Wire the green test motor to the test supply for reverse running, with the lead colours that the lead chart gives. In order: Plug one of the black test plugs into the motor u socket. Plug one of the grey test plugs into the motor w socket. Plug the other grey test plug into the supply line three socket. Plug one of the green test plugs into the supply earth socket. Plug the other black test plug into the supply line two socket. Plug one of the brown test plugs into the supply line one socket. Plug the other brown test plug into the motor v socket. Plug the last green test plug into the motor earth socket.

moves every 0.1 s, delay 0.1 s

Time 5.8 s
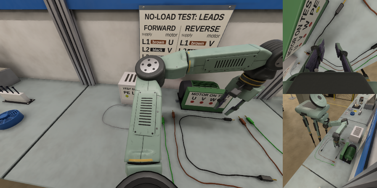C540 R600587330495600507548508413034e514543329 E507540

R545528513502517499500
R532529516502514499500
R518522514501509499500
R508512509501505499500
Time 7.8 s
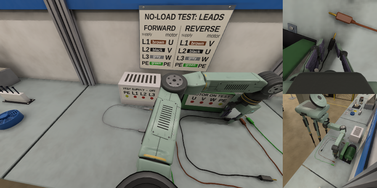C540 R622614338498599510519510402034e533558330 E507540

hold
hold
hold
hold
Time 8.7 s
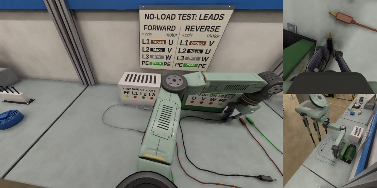C540 R622614338498599510519510402013e533559330 E507540

R499493494
R498485485
R495477474500499500500
R486469464500493500500
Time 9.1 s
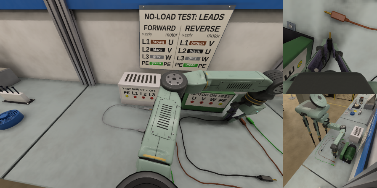C540 R621609333498599510519510402013e532557330 E507540

R475464457499485500500
R460466455497474500500e471471497
R448471459496465500500
R441481474496459499500e451489503
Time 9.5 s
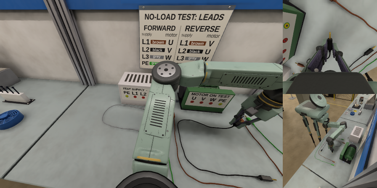C540 R608595315497600509546509412013e524546329 E507540

R441492493495458498500e445504506
R444502514495458498500e438506503
R448506531496459498500
R458509545498464498500
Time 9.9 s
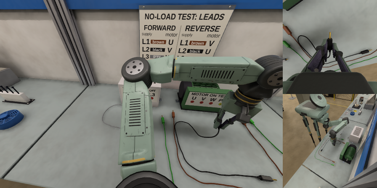C540 R584592315498600502589502455013e500544329 E507540

R470510552499473499500
R485510547500484500500
R495508536500493500500
R500505523
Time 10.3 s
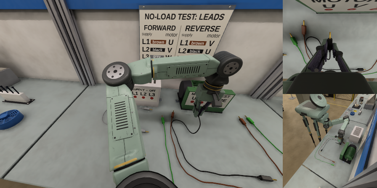C540 R573596335500600499599500487013e484547328 E507540

R501503512
R502501504
R501500501
hold
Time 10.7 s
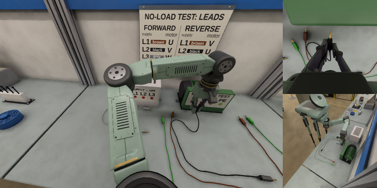C540 R573597339500600499599500488013e484549329 E507540

hold
R500500501
R501500503
R502500505
R502499506
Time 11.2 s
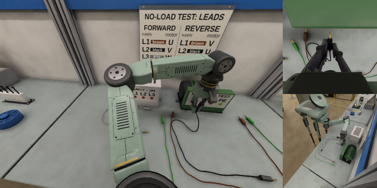C540 R573597340500600500599500488013e484549329 E507540

R501499506
R501500506
R501500506
R501500505
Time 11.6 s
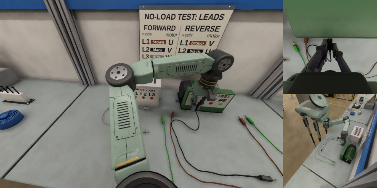C540 R574597343500600499599500488013e485549329 E507540

R501500505
R501500506
R501500506
R501500506
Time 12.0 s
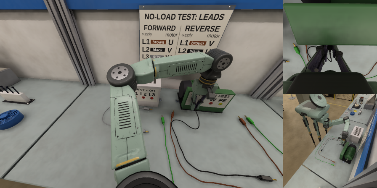C540 R574597345500600499599500488013e486549330 E507540

R501500506
R501500507
R501500508
R501501507502500499500
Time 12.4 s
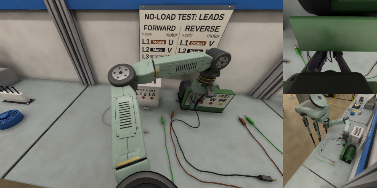C540 R574597348500600499599500488013e487550330 E507540

R502501508
R502501509
R502501511502500500500
R502501509
